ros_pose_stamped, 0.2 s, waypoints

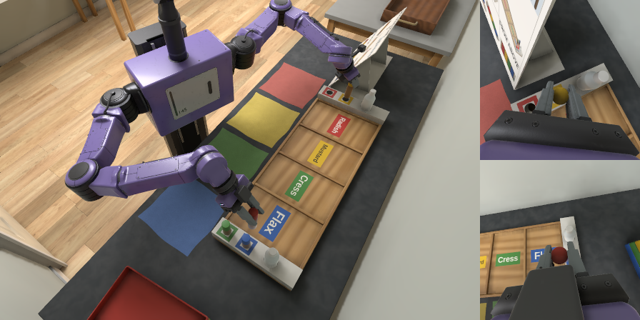R 613 -85 1046, 61 26 -75, 39 -92 0, 30. L 322 656 950, 13 56 -82, 98 -22 0, 27. Base. Camera 864 -283 1800, -47 30 -83, 56 83 -3
right_pose: {position: {x: 0.6127, y: -0.0847, z: 1.0465}, orientation: {x: -0.916, y: -0.188, z: -0.349, w: 0.071}}
right_gripper: {position: 0.0296}
left_pose: {position: {x: 0.3220, y: 0.6555, z: 0.9502}, orientation: {x: -0.745, y: -0.596, z: -0.236, w: 0.186}}
left_gripper: {position: 0.0268}
base: {forward: 0.0000, left: 0.0000, turn_left: 0.000}

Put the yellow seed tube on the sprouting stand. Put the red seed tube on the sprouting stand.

right_pose: {position: {x: 0.6125, y: -0.0852, z: 1.0464}, orientation: {x: -0.915, y: -0.188, z: -0.349, w: 0.071}}
right_gripper: {position: 0.0197}
left_pose: {position: {x: 0.3219, y: 0.6546, z: 0.9450}, orientation: {x: -0.741, y: -0.597, z: -0.237, w: 0.193}}
left_gripper: {position: 0.0168}
